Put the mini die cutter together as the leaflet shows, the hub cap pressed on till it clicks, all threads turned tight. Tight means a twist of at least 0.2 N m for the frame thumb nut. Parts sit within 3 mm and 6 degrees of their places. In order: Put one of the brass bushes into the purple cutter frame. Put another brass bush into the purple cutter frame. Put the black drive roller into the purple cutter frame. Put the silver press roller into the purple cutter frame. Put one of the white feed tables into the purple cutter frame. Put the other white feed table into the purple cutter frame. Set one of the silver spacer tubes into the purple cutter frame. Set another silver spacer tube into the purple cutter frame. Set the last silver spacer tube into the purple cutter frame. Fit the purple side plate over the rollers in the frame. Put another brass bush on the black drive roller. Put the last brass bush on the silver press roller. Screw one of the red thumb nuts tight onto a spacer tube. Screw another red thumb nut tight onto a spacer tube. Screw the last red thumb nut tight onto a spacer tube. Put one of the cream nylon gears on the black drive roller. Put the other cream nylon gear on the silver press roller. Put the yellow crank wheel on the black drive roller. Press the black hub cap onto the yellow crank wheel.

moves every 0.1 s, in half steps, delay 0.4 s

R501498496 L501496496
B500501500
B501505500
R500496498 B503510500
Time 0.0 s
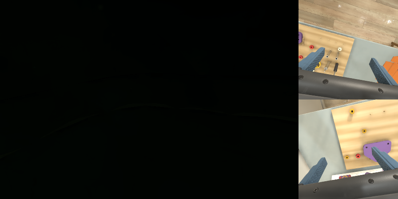C520 R627563395500600500409500541110e626554277 L458545438500600500409500541110e359487359

B504516500
B505521500
B506526500
B508530500
B509534500
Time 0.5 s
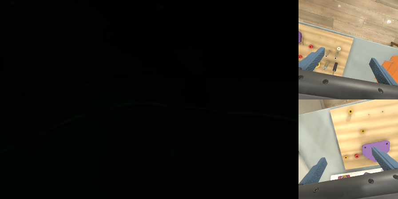C520 R625563397500600500409500541110e624554278 L456544440500600500409500541110e358487360

B509538500
B510542500
B511546499
B512548500
B512549500
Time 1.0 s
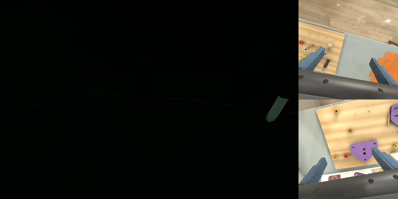C520 R612563407500600500409500541110e612554288 L443545450500600500409500541110e346487369

B513551500
B513552500
B513553500
B513552500
B513552500
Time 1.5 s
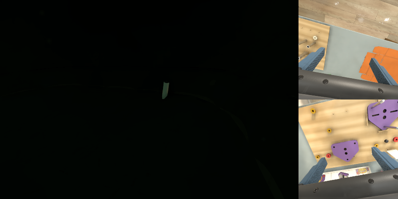C520 R592563423500600500409500541110e593554303 L423545466500600500409500541110e327487385

B513552500
B512549500
B512547500
B511543499
B510539500
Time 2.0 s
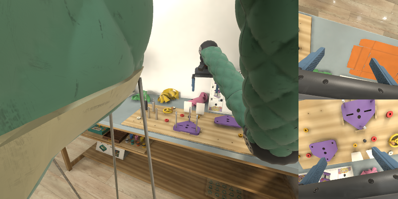C520 R570563440500600500409500541110e571554320 L401545484500600500409500541110e304487403

B509537500
B508533500
B507529500
B505523500
B504519500
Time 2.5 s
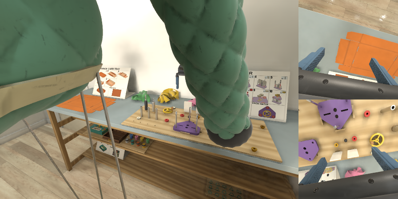C520 R552563455500600500409500541110e552554335 L383545499500600500409500541110e285487418

B503513500
B502508500
hold
hold
hold
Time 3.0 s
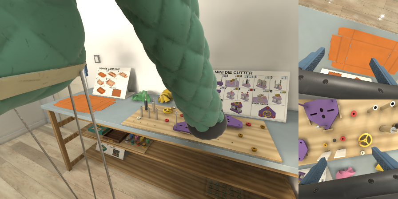C520 R541563463500600500409500541110e540554344 L372545507500600500409500541110e274487427

hold
hold
R505482495e527482510 L498498498
R514474491502498500500e553470503
R531498486502496498500e572466486
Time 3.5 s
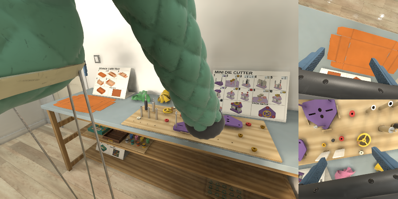C520 R541563464500600500409500542110e538554345 L371544507500600500409500542110e272487428

R540536482504496499460e573468470
R550560477504494499460e555480462
R554570476504494499460e530494461
R554576474504494499460
R554574476506494499470
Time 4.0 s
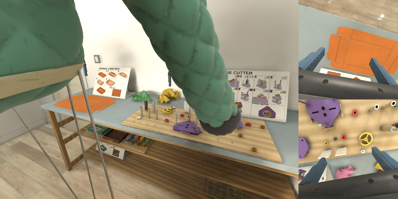C520 R544563462501600501408501540110e548550343 L371545507500600500409500542110e272487428

R554576476506492499500
R554574476507492497500
R552570476507494497500
R546560477504494499500
R536546483504496499500
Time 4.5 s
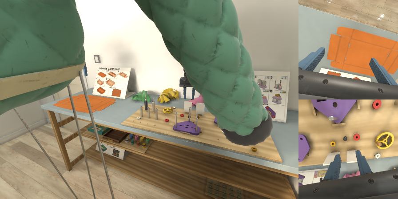C520 R558582457502600505406500534036e558548330 L371544507500600500409500541110e272487428

R527534487502496498500
R514516493
hold
R500498498
hold
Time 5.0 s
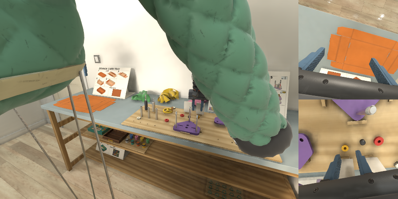C520 R570599452503600509404500529036e560549320 L371544507500600500409500541110e272487428

hold
hold
R501496496
R501496494
hold
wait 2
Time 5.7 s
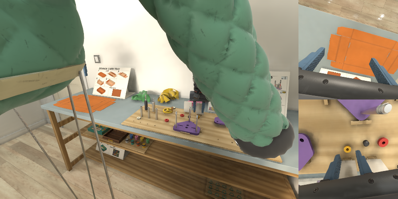C520 R571600451503600509404501529036e560549320 L371545507500600500409500542110e272487428

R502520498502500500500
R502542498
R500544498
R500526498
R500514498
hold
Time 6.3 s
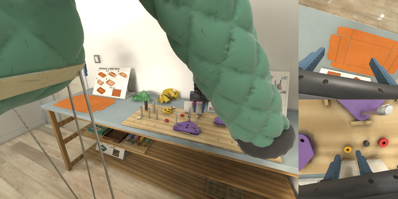C520 R571601451503599510404500529036e560549319 L371545507500600500409500541110e272487428

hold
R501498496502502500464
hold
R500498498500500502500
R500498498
